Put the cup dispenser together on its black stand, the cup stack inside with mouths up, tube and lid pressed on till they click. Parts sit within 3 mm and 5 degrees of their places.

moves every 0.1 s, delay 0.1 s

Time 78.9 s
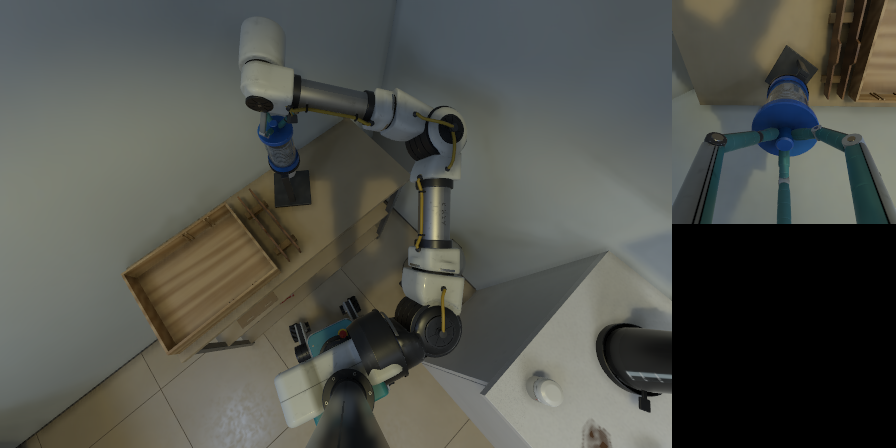C569 R455659380485596525402490481019t500486700i513510698m486508698e548623341

hold
hold
hold
Rt500513496i485489494m515491494
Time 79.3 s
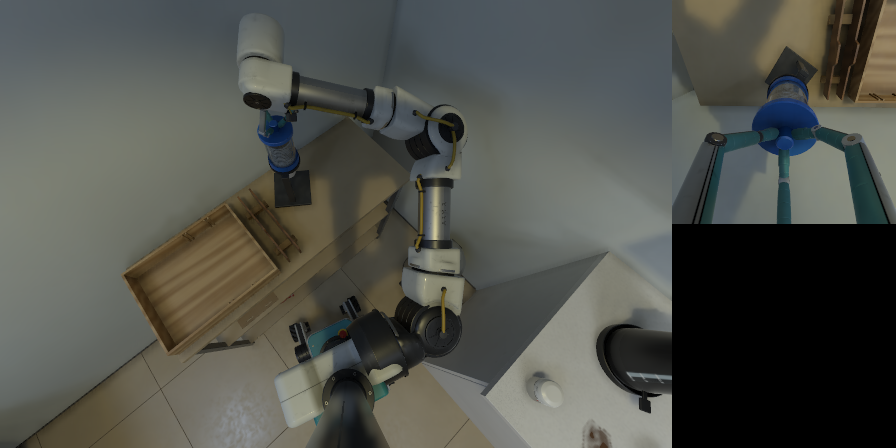C569 R455658379486596525402490481019t500486700i513510698m486508698e548621340

R499498498t500504499i495496498m505497498
R499497498t500499500i501500500m499500500
R499494498t500499500i501501500m499501500
R500484497t500498500i501501500m499501500
R502471495t500498500i501501500m498501500
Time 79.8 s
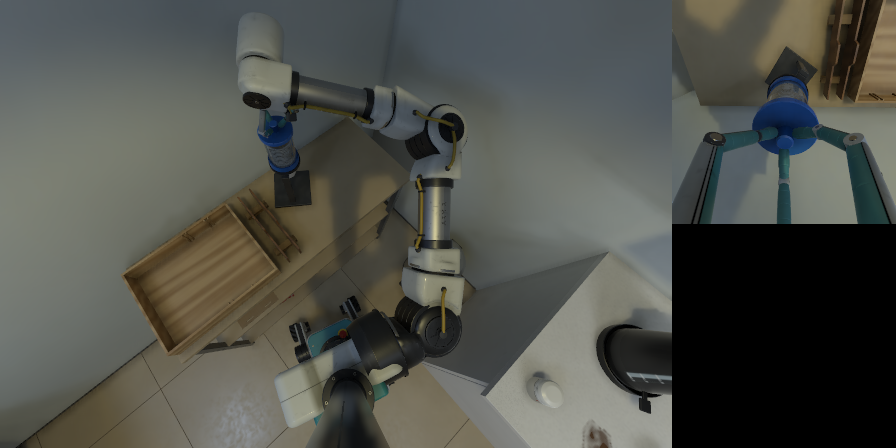C569 R455658379486596525402490481023t500483700i515511698m484509698e548621339

R503456492t500493499i505502500m495503500
R504448491t500488500i511505501m490506501e494471487
R503448491t500484500i515507501m486508501e495465483
R502456492t500488500e495470484
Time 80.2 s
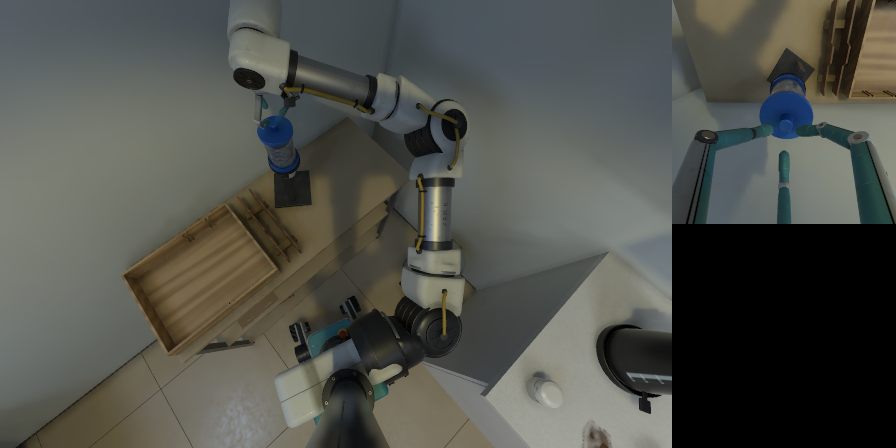C569 R456641377486596525402490481047t500470700i526516699m474515699e546612335

R501472494i505502500m495503500
R500487497500500500500m499500500
Ri500499500
hold
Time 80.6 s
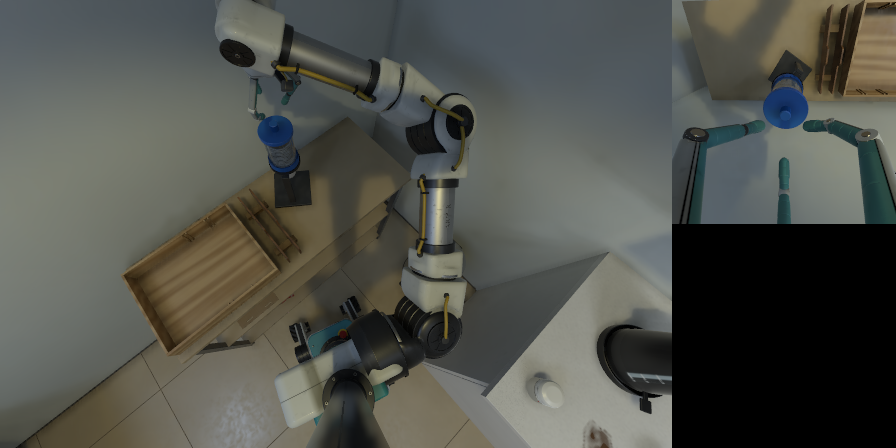C569 R457634375486596525402490481059t500464700i531518699m469518699e545607332

hold
hold
hold
hold
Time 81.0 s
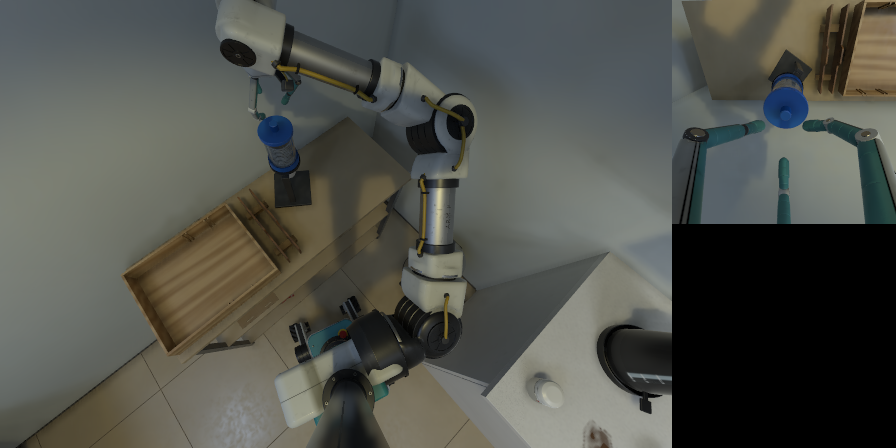C569 R457634375486596525402490481059t500464700i531518699m469518699e545607332

hold
hold
hold
hold
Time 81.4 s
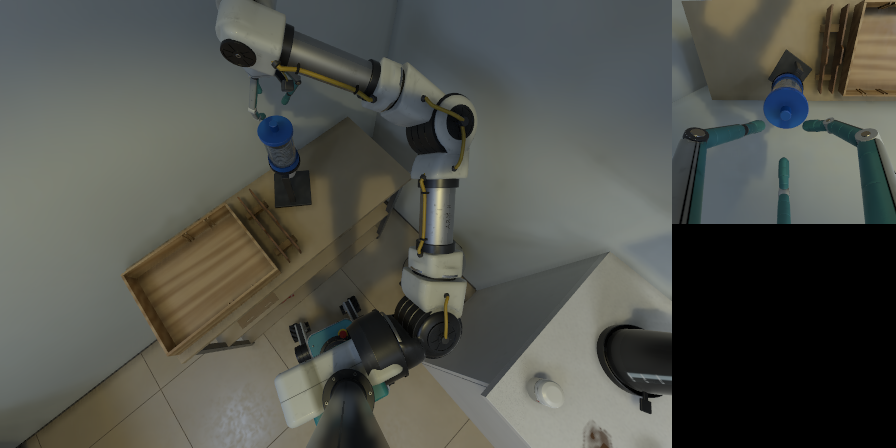C569 R457634376486596525402490481059t500464700i531518699m469518699e545607332

hold
hold
hold
hold
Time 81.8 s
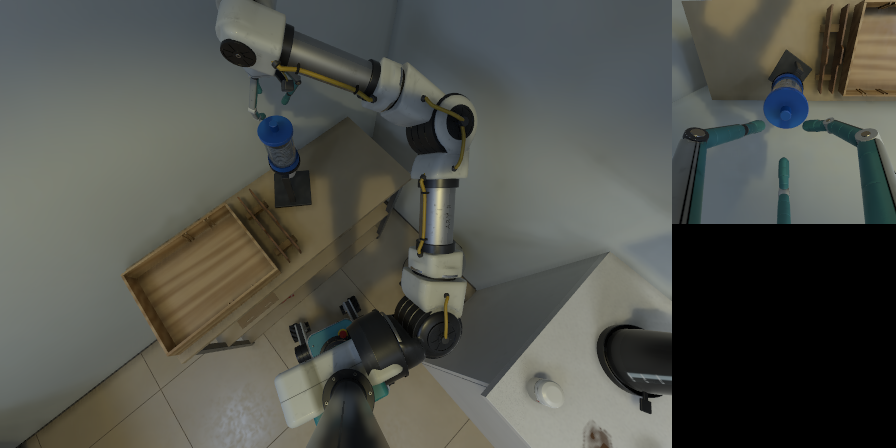C569 R457634376486596525402490481059t500464700i531518699m469518699e545607332

done
